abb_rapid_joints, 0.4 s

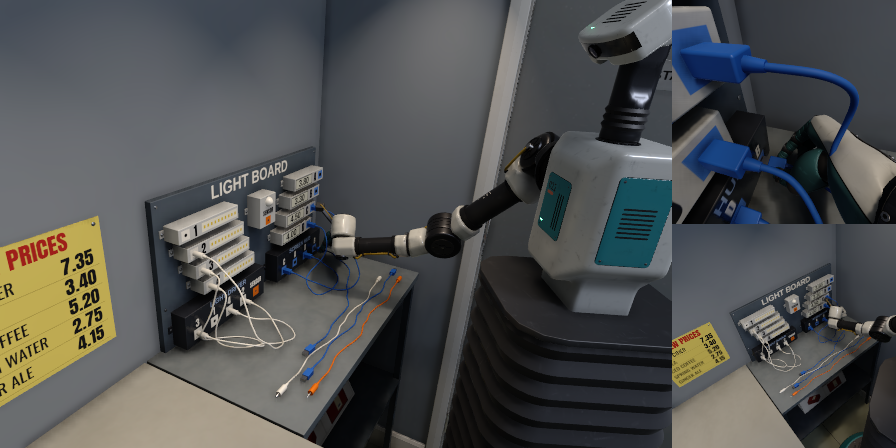R joints 28 25 45 -29 -59 133, 505 -620 46, 51 -28 -81, -46 -89 2, 3, tips 13 34 124, 16 59 126, 6 45 63, -10 43 56, -22 42 51. Torso joints 457. Base. Camera 464 765 701, 0 -93 -38, -100 -3 6
MoveAbsJ [27.5,25.4,44.6,-29.2,-59.3,132.7], vmax, fine, tool0;
g_MoveTo 3.0;
Set_thumb [13.0,34.2,124.4];
Set_index [15.6,59.0,125.9];
Set_middle [6.1,45.5,62.7];
Set_ring [-9.9,43.4,55.8];
Set_little [-22.4,41.7,50.9];
Set_torso [457.4];
Set_base [0.0,0.0,0.0];

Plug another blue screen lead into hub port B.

MoveAbsJ [27.8,25.4,44.3,-29.3,-58.9,132.8], vmax, fine, tool0;
g_MoveTo 0.5;
Set_thumb [18.9,66.1,110.4];
Set_index [22.7,26.6,109.7];
Set_middle [6.0,45.5,63.0];
Set_ring [-10.2,42.8,55.5];
Set_little [-22.1,41.7,51.1];
